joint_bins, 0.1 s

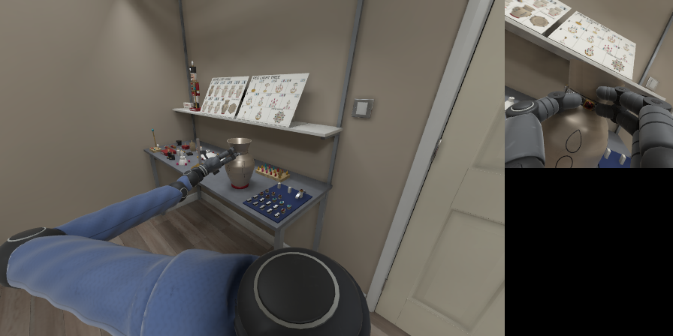R joints 81 -3 99 100 -21 19 -17, 487 -991 971, -40 -88 27, -79 48 38, 21, tips 0 -23 158, 15 20 160, -15 21 160. Torso joints 432. Base. Head -72 22. Camera 84 -93 1285, 28 -88 -38, -95 -31 0

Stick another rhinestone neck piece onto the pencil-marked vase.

128 128 128 128 128 128 128 35 128 128 128 128 128 128 128 128 128 128 128 128 128 128 128
